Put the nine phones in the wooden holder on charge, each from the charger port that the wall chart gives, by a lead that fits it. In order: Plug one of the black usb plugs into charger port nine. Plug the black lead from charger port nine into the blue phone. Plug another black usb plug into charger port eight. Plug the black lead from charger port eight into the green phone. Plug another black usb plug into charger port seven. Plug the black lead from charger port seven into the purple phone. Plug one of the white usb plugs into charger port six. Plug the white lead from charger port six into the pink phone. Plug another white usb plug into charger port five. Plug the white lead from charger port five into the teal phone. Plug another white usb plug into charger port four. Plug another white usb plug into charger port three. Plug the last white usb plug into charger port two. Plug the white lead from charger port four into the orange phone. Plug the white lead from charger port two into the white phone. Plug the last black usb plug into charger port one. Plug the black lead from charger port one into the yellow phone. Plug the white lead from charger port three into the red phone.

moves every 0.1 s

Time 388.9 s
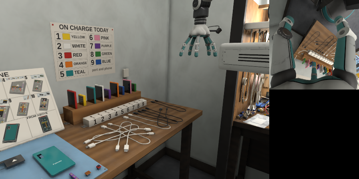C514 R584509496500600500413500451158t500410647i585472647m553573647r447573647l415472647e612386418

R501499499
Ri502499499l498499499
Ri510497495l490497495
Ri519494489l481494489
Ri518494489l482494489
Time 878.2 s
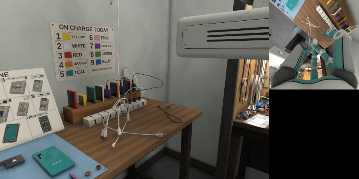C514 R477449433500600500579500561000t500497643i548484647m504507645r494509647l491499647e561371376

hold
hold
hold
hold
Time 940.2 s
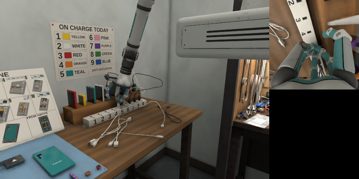C514 R476569481473596502536508593000t500494644i548484646m506504643r496508645l491499647e526424433

R501498500
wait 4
R501498500
hold
hold
Rt500491499m502507500r495504500l494496501
hold
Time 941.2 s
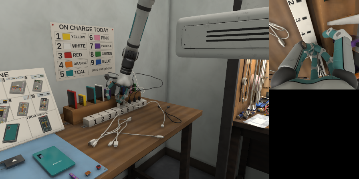C514 R475569481472596502536508593002t500492643i548484646m507505643r494510646l489498647e526424433

Rr495504500
R502498499t500487501m503506500r495505500l494497500
Rt500485502m504506500r495506501l494498500
Rt500484503m504507501l494498500
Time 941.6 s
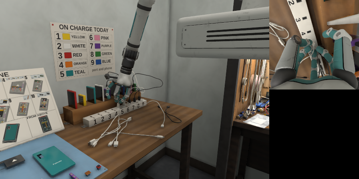C514 R476568481472596502536508593024t500476644i548484646m509512642r489516646l482494647e526423433

Rt500485503m505508502l496499499
Rm506509503
Rm506508503
Rm507509502
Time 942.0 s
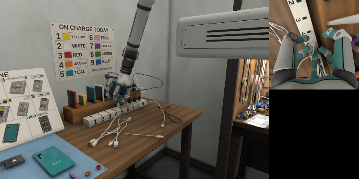C514 R476568481472596502536508593041t500464647i548484646m516522646r487518646l479493646e526423433

Rm506507501
Rm504505501
hold
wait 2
R501500499
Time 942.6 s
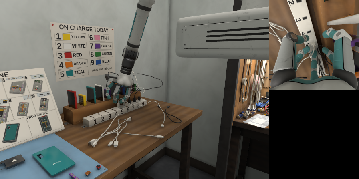C514 R476568481472596502536508593046t500464647i548484646m520528647r487518646l479493646e526423433

hold
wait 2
R501499500
R499494500
R497486500
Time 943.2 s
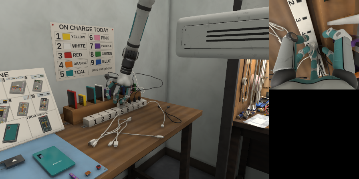C514 R475568481472596502536508593046t500464647i548484646m520528647r487518646l479493646e526423433

R497476499
R500468498
R506465493500500497500
R513468488499500492500
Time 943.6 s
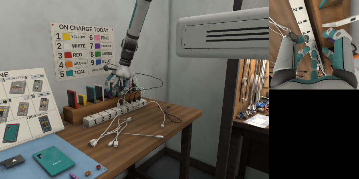C514 R475556480474596502536508593046t500464647i548484646m520528647r487518646l479493646e528414429

R516475486499500489500
R515482487499500489500
R511489490500500491500
R506495495
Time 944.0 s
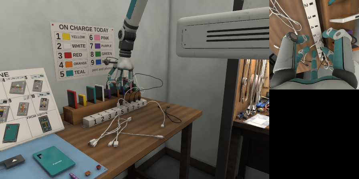C514 R481548475488599501537503593046t500464647i548484646m520528647r487518646l479493646e529406423

hold
R501499500
hold
R508499494500499500500t500496496i553483492m503505496r503497486l439480502
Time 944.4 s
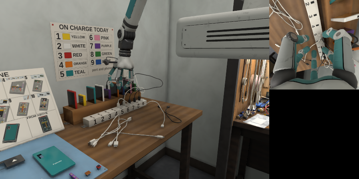C514 R482548475489599501537503593046t500464647i548484646m520528647r487518646l479493646e529406423

R519500484499496499500t500500492i565479483m501502492l408470483
R527501478500489499500t500504488m499499488
R528501477502479498500t500508489m496495489
R527502479503472498500t500509493m495493493
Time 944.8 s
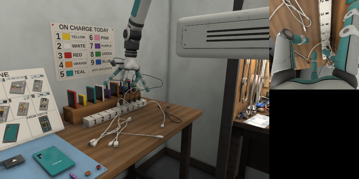C514 R491548467491600501521501598040t500467635i610464632m519527636r490514633l392465634e532401421

R526503480503470497500t500507497m494492497
R526505480503471497500t500505499m494491499
R527506480502471497500t500506500m496494500
R527507481501471498500t500506500m497496500
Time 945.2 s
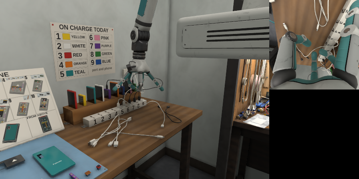C514 R502550458494600501477497597028t500475633i611464631m513518633r490515632l388464630e535398419

R527507482501470498500t500505500m497497500
R527508481501470497500t500505500m498497500
R527509481501471497500t500503498i501500499m498497498r502497498l501500501
R527510482500471498500t500501500i502499498m500499500r499500500l500500499
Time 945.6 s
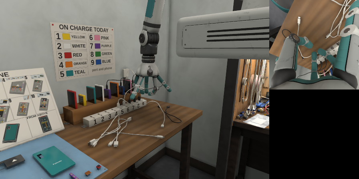C514 R513554450497600501437497578021t500481632i611464631m511515633r490514632l387463629e537397419

R528510482500471498500t500501500r499500500
R528512483499470498500r499501501
R528515484499470498500i501500499
R525518487499477499500l498499498
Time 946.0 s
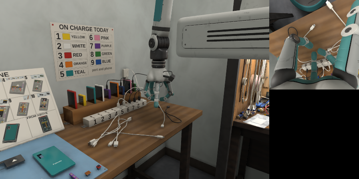C514 R525560443500600499410500543020t500482632i613463629m511515633r489514632l391465633e539398422

R520522489500488500500l498499498
R514519494501496500500
R507509497l496499496
R502501499
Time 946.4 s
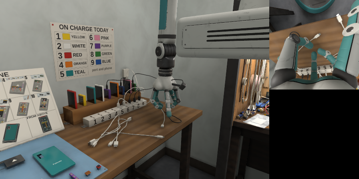C514 R530567440500600500406500533020t500482632i613464629m511515633r489514633l391465633e538404427

hold
hold
hold
hold
hold
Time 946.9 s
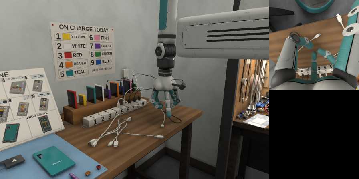C514 R530567440500600500406500533020t500482632i613464629m511515633r489514633l391465633e538404427

R501510502500503500500
R501521505500507500500
R501527507500508500500
R501526507501507500500
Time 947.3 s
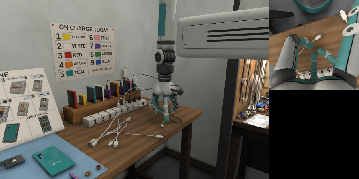C514 R530574442500600499408500540020t500482632i613464629m511515633r489514633l391465633e536411432

R501525504501505500500
R501524501
R501520499
R500516500
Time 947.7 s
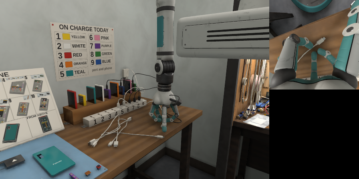C514 R531585443500600500410500544020t500482632i613464629m511515633r489514633l391465633e534421437

R500511500
R501508499
hold
Rl496498496
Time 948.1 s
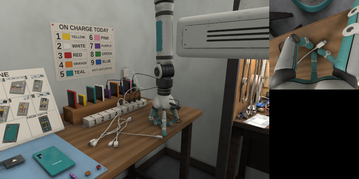C514 R530588442501600501410500544020t500482632i613463629m511515633r489514633l390465632e533424438

R501501501499500501500l495498495
Rl495497494
hold
Rl498499497
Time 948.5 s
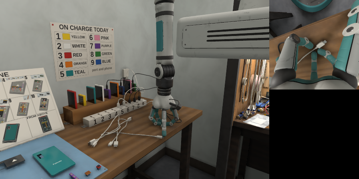C514 R530588442500600500410500544019t500482632i613463629m511514632r490514632l387463629e533424438

Rm499500501
Rt500501501r500499501l499500499
Rt500504500m497497500r502496500
Rm497497500l499500499
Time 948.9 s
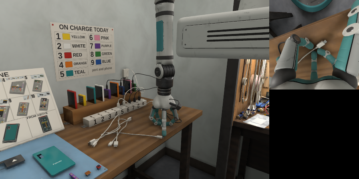C514 R530588443500600500410500544015t500485632i613463629m510513632r491512632l388463630e533424438

Rt500505500m497496500r503496500
Rt500504500m497496500r503496500
Rt500504501
Rt500504500m497496500r503497500
